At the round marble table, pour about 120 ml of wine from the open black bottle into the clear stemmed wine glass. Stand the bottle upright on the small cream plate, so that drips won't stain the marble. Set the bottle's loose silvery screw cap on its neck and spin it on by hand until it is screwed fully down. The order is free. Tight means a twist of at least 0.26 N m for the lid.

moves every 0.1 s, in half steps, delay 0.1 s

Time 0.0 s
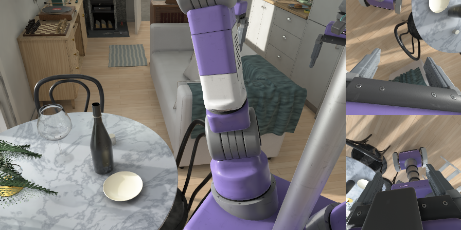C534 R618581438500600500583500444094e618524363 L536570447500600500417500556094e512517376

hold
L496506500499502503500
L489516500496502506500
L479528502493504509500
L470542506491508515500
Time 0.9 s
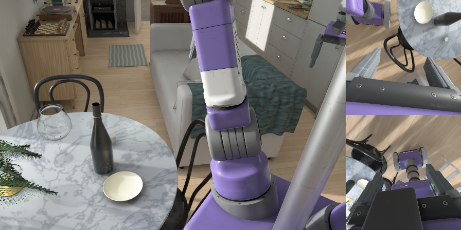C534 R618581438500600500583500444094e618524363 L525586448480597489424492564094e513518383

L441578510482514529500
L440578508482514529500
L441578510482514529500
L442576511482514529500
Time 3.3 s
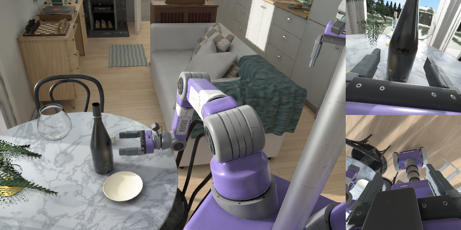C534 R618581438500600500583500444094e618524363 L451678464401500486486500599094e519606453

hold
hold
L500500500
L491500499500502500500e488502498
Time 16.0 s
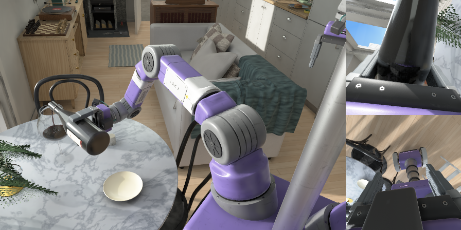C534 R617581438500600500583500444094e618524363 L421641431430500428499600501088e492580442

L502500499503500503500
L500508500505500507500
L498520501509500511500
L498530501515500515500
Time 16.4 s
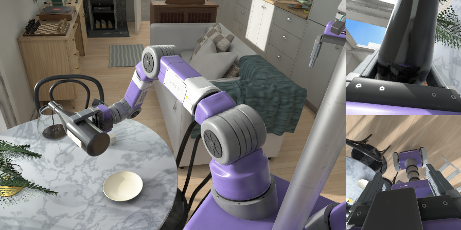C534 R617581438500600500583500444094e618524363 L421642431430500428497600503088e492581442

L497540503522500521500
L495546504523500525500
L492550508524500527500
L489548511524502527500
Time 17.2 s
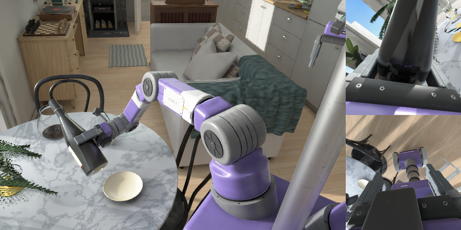C534 R617581438500600500583500444094e618524363 L418662435430501429463585538088e492603443

L526506500526522511500
L532500499525524507500
L535498496525524507500
L536498498525524507500
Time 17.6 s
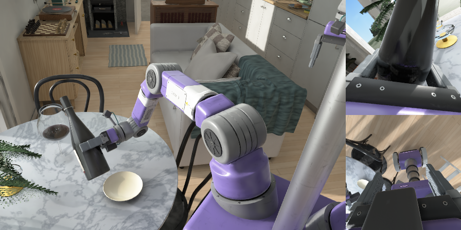C534 R617581438500600500583500444094e618524363 L422665436418507443464571560088e495594445

L536498498525522507500
L536498498525522507500
L534498499525524507500
L534500499525524507500
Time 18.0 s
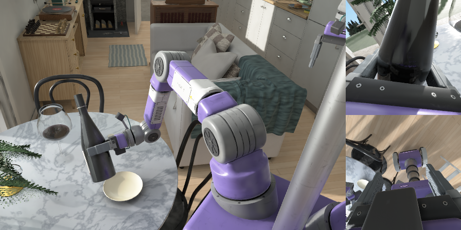C534 R617581438500600500583500444094e618524363 L430665435409512461473555579088e501586447

L535498496525524509500
L538498497525524509500
L537500500525524509500e518510507
L536500498525524509500e516520506
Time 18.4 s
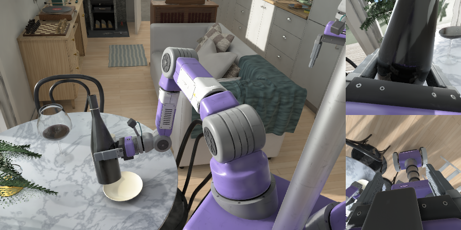C534 R617581438500600500583500444094e618524363 L437666435402512482487536592088e507585450

L536500498525524507500e518526507
L536498498525524507500e518528507
L536498498525524509500e518536507
L535502496524522510500e516546506
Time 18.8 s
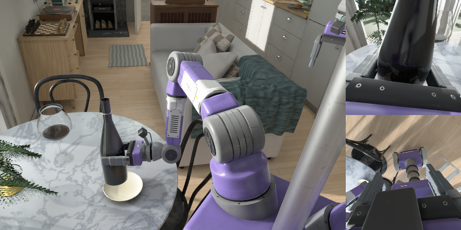C534 R617581438500600500583500444094e618524363 L445667435400508503504516599088e511590451

L528512499518518507500
L521528498513514505500
L510538498508508503500
L504542498
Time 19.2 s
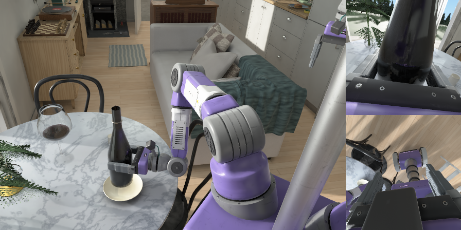C534 R617581438500600500583500444094e618524363 L451670435402501518518502598088e514601452

L502534499
L502522499
L500512500
L502510499
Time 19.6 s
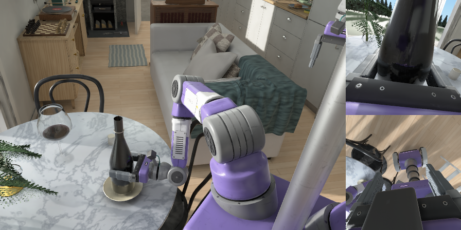C534 R617581438500600500583500444094e618524363 L452678435402500519519501598088e514609451

hold
hold
hold
L500498500497498499500
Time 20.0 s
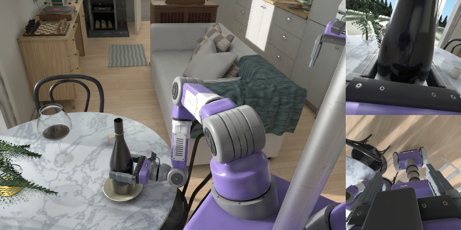C534 R618581438500600500583500444094e618524363 L452680434402500519519501598088e515610451

hold
hold
hold
L500496500497498499500
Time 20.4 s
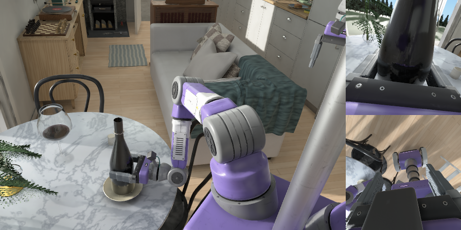C534 R617581438500600500583500444094e618524363 L452680434402500518518501598088e514610451

hold
hold
hold
L501496497500500500510
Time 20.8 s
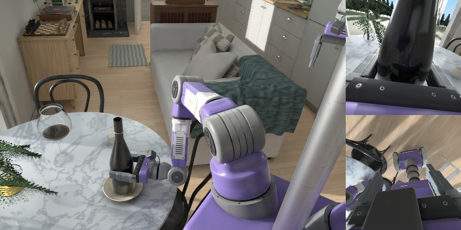C534 R617581438500600500583500444094e618524363 L452680435401501517517502599088e514609451

L502500499503502501500
L500502500503504503500
L501504502503504501500
hold
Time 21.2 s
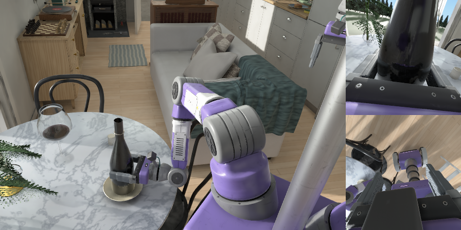C534 R618581438500600500583500444094e618524363 L452679434402500519519500598094e515610451

hold
hold
hold
hold
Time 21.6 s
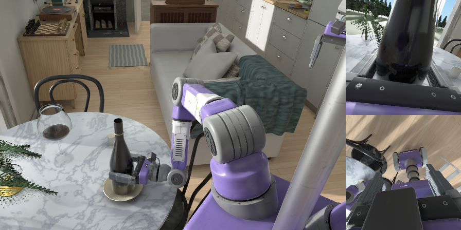C534 R618581438500600500583500444094e618524363 L452680435402500519519500598094e515611451

L504496498
L512490497
L524480496
L536468493
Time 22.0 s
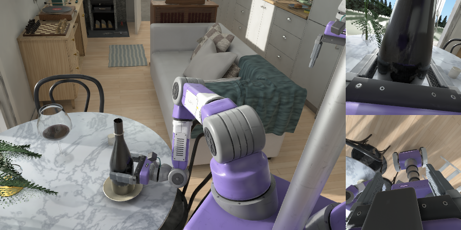C534 R617581438500600500583500444094e618524363 L453679434402500519519500598094e515610451

L546458491
L553454491
L554454490
L554454490e550464511
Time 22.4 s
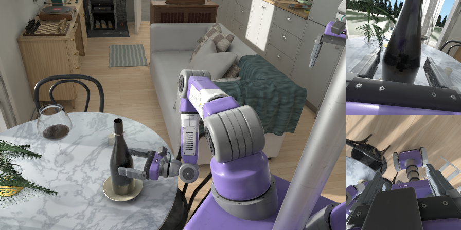C534 R618581438500600500583500444094e618524363 L463671432402500520520500598094e520603454

L552458500499500498500e554458510
L548464517500500494500
L539482547496502484500
L524502579492504475500
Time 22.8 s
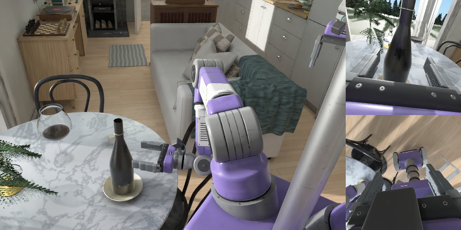C534 R618581438500600500583500444094e618525363 L474662433402503520520500598094e530593455

L514516596491506469500
L508522603492508466493
L500524602493508468500
L485528598491506469480e458456483
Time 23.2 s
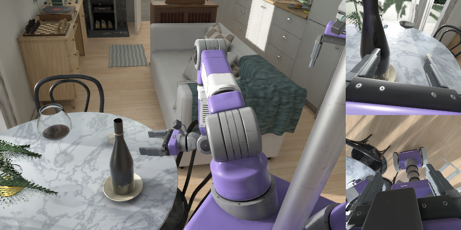C534 R618581438500600500583500444094e618525363 L478664452406525523524501597094e529576453

L466536590492506471500
L452540581494506474474
L441544572495506478500
L434544565495506478500
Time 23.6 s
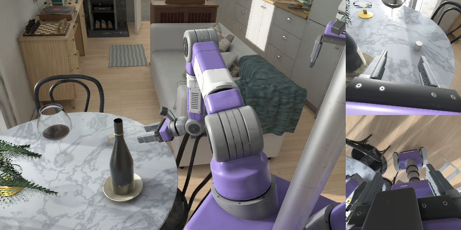C534 R618581438500600500583500444094e618524363 L472671472414545524528502596063e520571450

L432544559496504480500
L430546560496504480500
L432546559496504480500
L433544556494504481500
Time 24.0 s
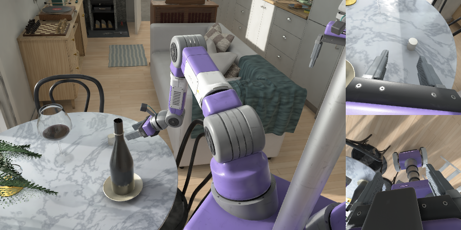C534 R618581438500600500583500444094e618524363 L458681486422558525531501595063e511576449

L439540552495504483500
L449534543498504486500
L463526531500502489500
L478518520499502492500
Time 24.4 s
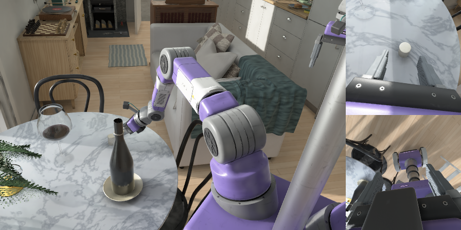C534 R618581438500600500583500444094e618524363 L445689498431568525534500594063e504585448

L489510511
hold
hold
hold
